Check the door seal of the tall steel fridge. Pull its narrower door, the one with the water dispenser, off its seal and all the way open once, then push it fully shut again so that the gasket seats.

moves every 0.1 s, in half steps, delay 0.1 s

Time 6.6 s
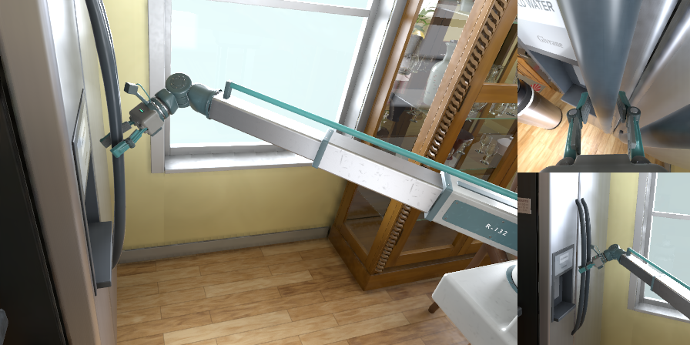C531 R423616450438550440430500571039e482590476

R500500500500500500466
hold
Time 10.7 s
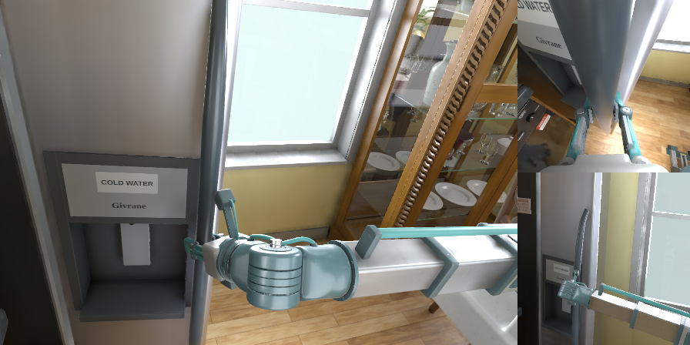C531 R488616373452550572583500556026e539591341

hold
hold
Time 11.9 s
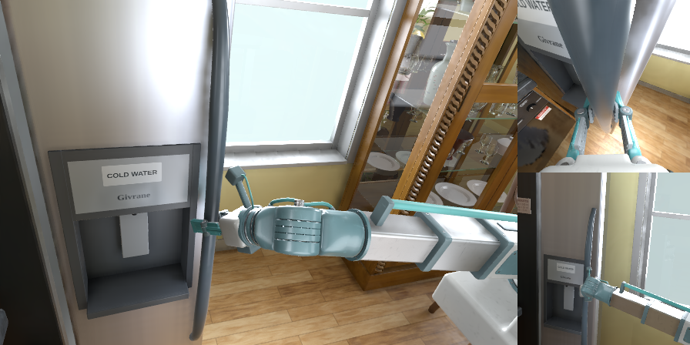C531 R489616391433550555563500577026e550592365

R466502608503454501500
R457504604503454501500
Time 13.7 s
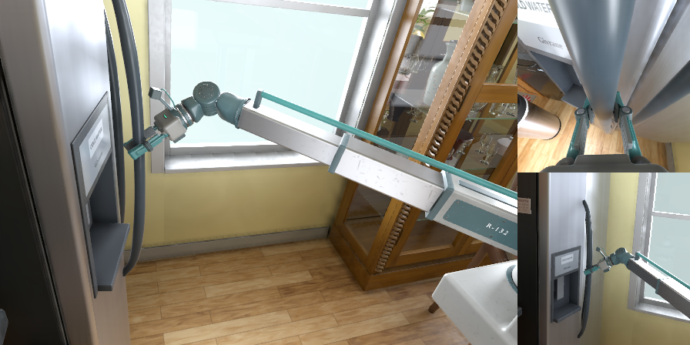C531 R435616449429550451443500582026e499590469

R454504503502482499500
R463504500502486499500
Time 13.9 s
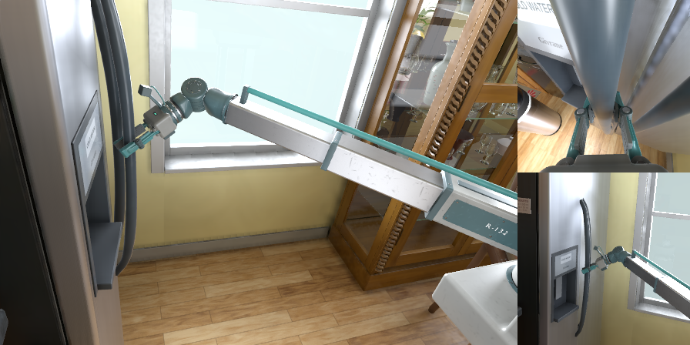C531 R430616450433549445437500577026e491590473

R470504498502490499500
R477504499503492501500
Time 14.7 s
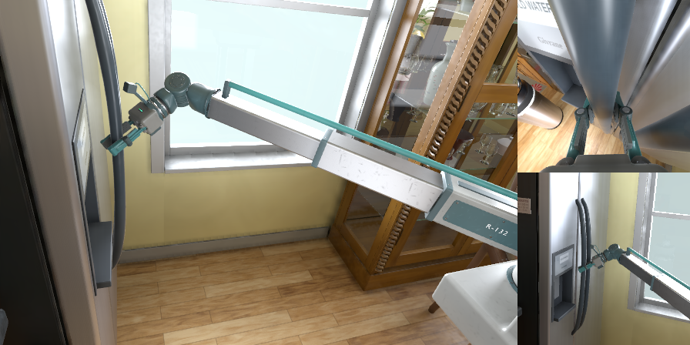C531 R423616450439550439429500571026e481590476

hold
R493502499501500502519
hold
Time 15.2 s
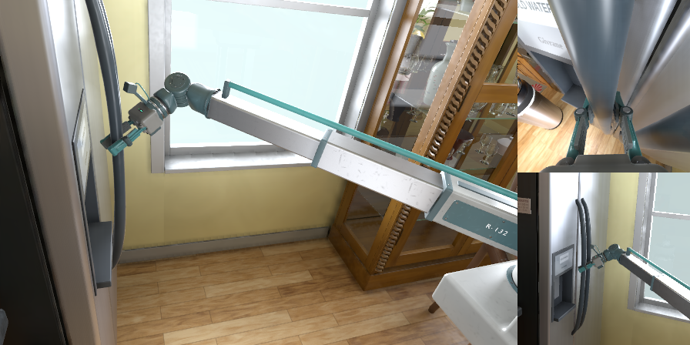C531 R423616450439549438429500571030e481590477

R504498500
R506498503
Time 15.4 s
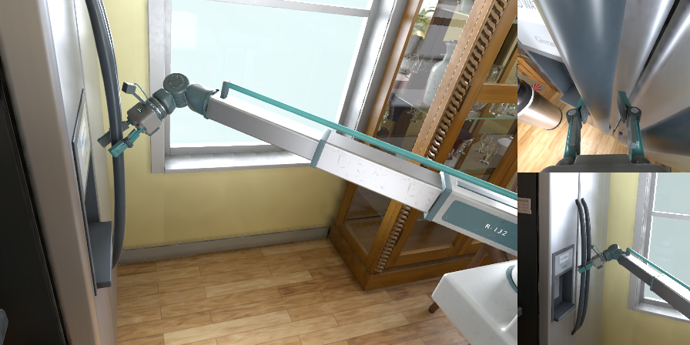C531 R422616451439549438429500570045e480591477

R514496513500500500500
R528490526
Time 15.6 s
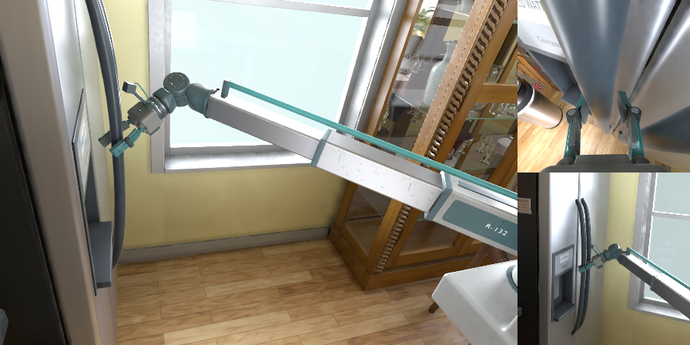C531 R423616451439550438429499570045e480590477

R546480543
R561474558
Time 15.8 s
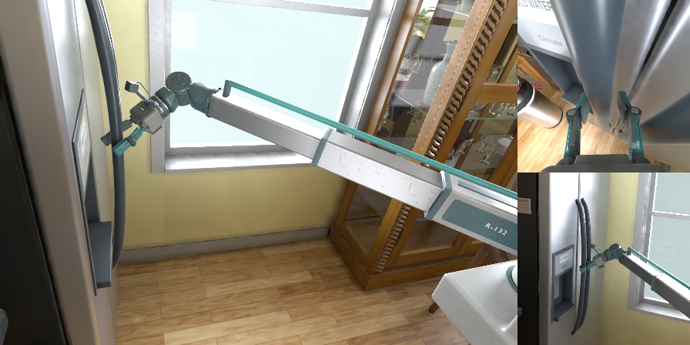C531 R424615452439550438429499570045e482590479

R573468571
R585466581500500500540
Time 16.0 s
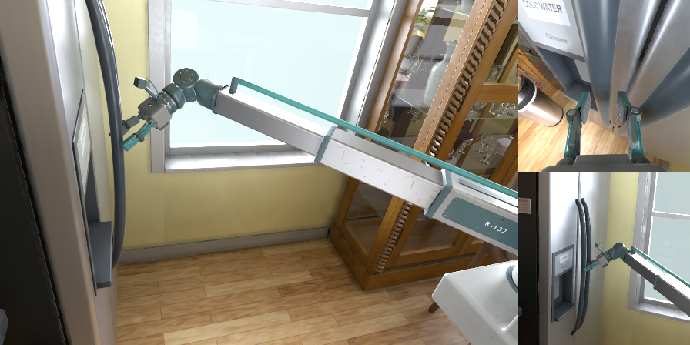C531 R429613457439550438429499570045e487588482

R593462579500500500540
R598460574500500500540
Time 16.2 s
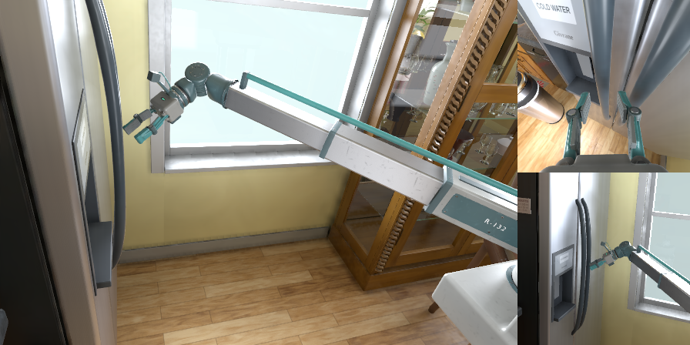C531 R436610464439550438429499570045e493585488

R593460561500500500540
R583466548500500500540
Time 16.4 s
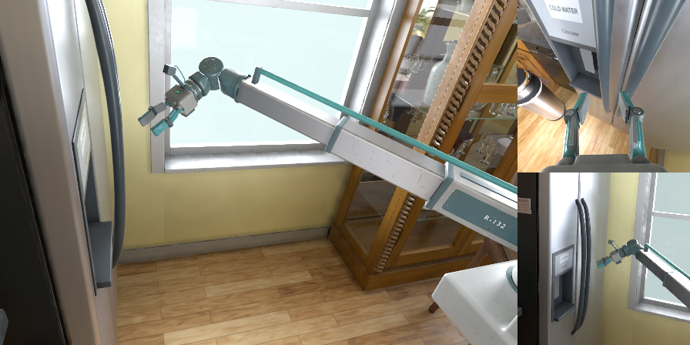C531 R445607470439550439429499570055e502582494

R567474534500500500528
R550480520
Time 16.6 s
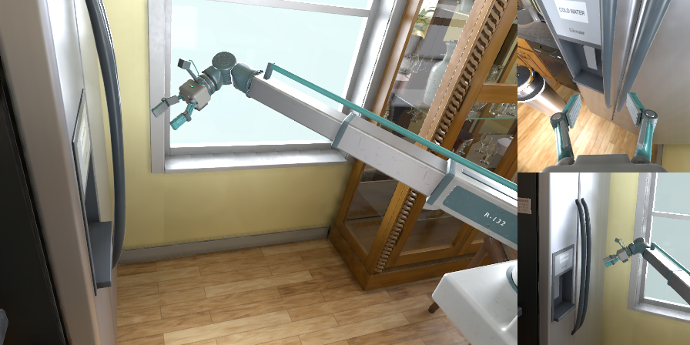C531 R452604475439550439429499570081e509579498

R531488510
hold
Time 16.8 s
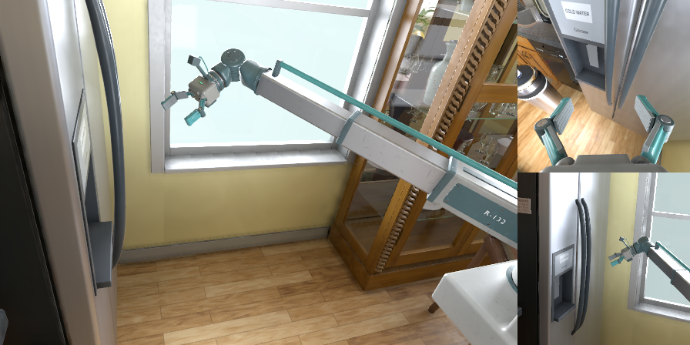C531 R457602477439550439429499570096e514578500

hold
hold
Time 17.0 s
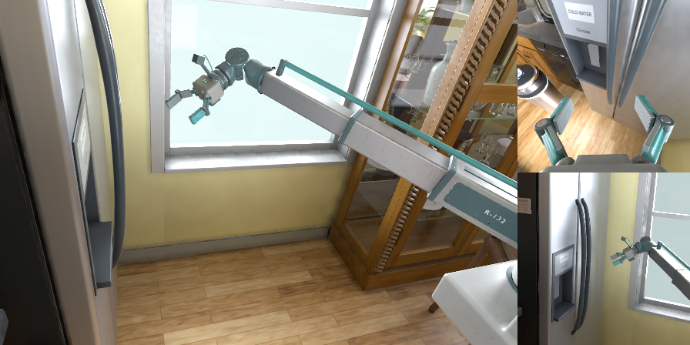C531 R459601478439550439429499570096e515577500

hold
hold
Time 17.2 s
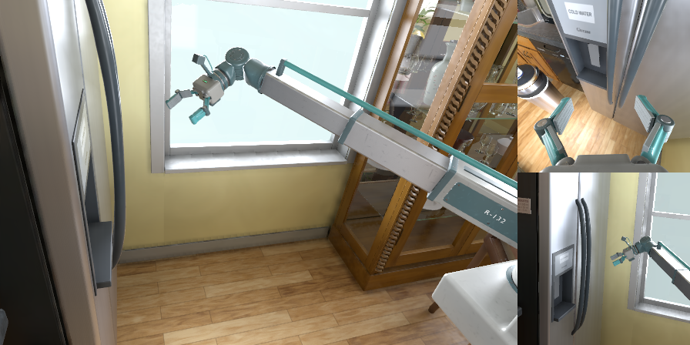C531 R459601478439550439429499570096e515577500

hold
hold
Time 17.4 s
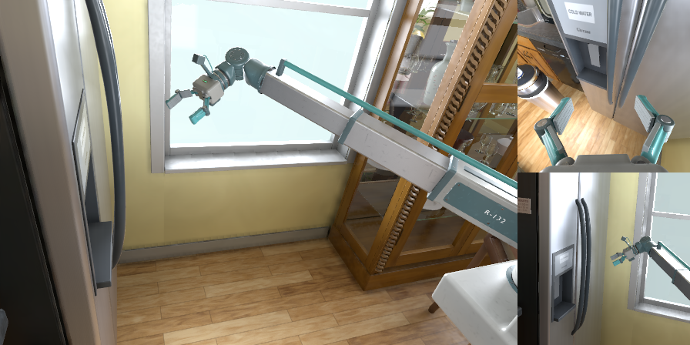C531 R459601478439550439429499570096e515577500

hold
hold
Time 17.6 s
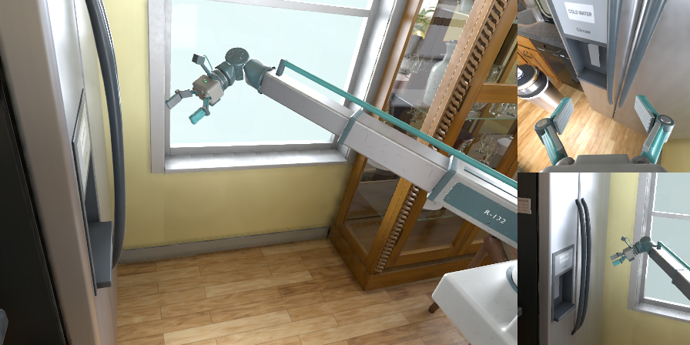C531 R459601478439550439429499570096e515577500

hold
hold
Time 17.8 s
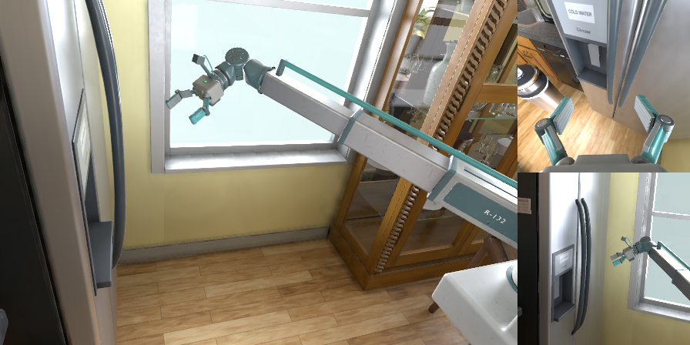C531 R459601478439550439429499570096e515577500

done
